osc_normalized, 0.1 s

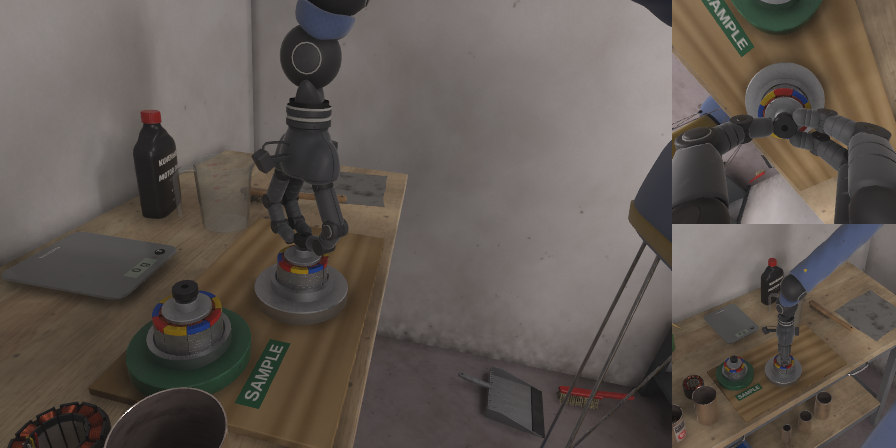R 666 64 108, 0 1 -100, 83 -56 -1, 19, tips 0 -23 158, 15 19 160, -15 18 160. Camera 494 572 399, 21 -88 -43, -96 -27 7

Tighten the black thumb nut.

[0.000, 0.003, 0.003, -0.004, 0.004, -0.295, 0.95, 0.000, 0.000, 0.000, 0.000, 0.000, 0.000, 0.000, 0.000, 0.000]
